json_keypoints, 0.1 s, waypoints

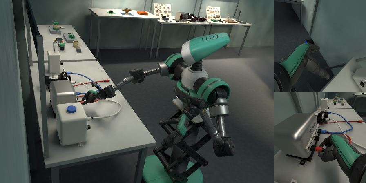R 717 -198 75, 65 -6 -75, -7 -100 2, 1, tips 12 42 121, 14 71 126, 6 46 62, -10 43 56, -22 42 51. L 478 371 228, 68 -42 -61, -33 -91 26, 96, tips 15 12 123, 21 -106 124, 4 -106 125, -13 -107 122, -28 -104 102. Base. Camera 1040 1113 918, -41 -78 -47, -91 40 13
{"right": {"points": [638.9, -190.5, 165.2, 718.0, -187.7, 74.4, 716.5, -208.4, 74.8], "thumb": [12.2, 42.4, 120.9], "index": [14.0, 70.8, 126.4], "middle": [6.3, 45.5, 62.4], "ring": [-9.8, 43.2, 56.0], "little": [-21.6, 41.8, 50.9]}, "left": {"points": [396.6, 421.3, 301.1, 458.7, 318.5, 243.4, 496.7, 423.9, 213.2], "thumb": [15.1, 12.0, 123.1], "index": [21.1, -105.7, 124.2], "middle": [4.0, -106.2, 125.3], "ring": [-12.6, -106.9, 121.5], "little": [-28.1, -104.4, 102.2]}, "base": [0.0, 0.0, 0.000]}

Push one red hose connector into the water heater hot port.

{"right": {"points": [644.9, -195.1, 166.9, 724.6, -184.7, 77.3, 723.6, -204.6, 76.3], "thumb": [19.5, 70.0, 105.5], "index": [23.0, 23.9, 104.8], "middle": [6.2, 45.1, 62.1], "ring": [-10.2, 43.7, 55.5], "little": [-21.7, 41.8, 50.3]}, "left": {"points": [399.0, 422.5, 299.9, 460.7, 319.5, 242.0, 499.0, 424.8, 211.8]}, "base": [-0.2, 0.5, 0.000]}
